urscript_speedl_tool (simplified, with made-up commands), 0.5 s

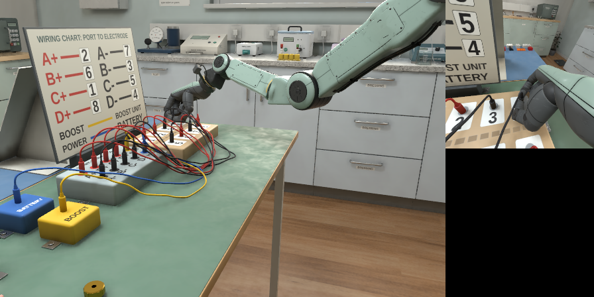R -170 319 1282, -37 87 -34, -69 -1 73, 0, tips 23 41 127, 24 68 131, 8 54 76, -14 52 67. Base. Camera 1084, 0 30 95, 100 -1 0

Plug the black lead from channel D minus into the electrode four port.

speedl(in_tool([-0.012, 0.001, -0.069, 0.00, 0.00, 0.00]), a=5)
rq_move(235)
set_thumb([0.000, -0.016, 0.002])
set_index([-0.002, 0.018, 0.001])
set_middle([0.000, 0.001, 0.004])
set_ring([0.000, -0.002, 0.005])
set_base([0.000, 0.000, -0.002])
